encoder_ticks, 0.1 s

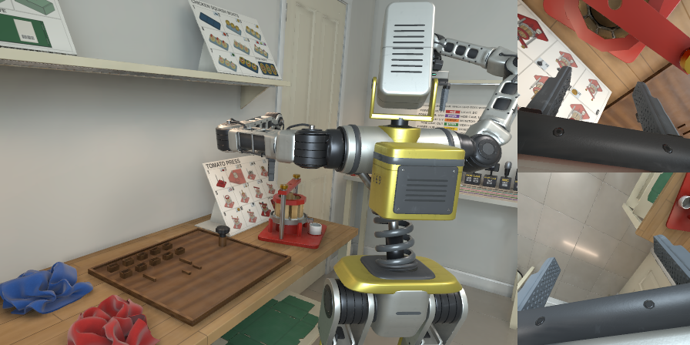R joints -22 142 53 84 -42 107 -144, 379 -244 517, 0 0 -100, 0 100 0, 110. L joints 89 47 -81 85 -92 98 -56, 508 268 234, 1 0 -100, -100 6 -1, 73. Torso joints 469. Base. Camera -881 429 522, 98 -8 -20, -7 -100 4
1799,3665,2647,3006,1567,3271,411,110,3060,2583,1128,3011,1006,3160,1408,73,469,0,0,2048

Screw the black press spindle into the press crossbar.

1800,3665,2648,3006,1567,3271,411,110,3016,2707,1128,3114,999,3129,1613,73,469,0,0,2048
